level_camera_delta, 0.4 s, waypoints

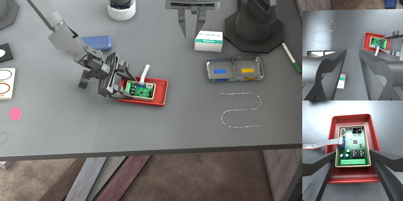R -50 1217 954, 70 70 -9, -14 0 -99, 62. L 123 1026 1009, 0 91 -42, -100 1 3, 25. Camera 1232, 1 80 60, 100 -1 0

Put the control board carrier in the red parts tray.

R494473503501500501504 L500500500500500500501
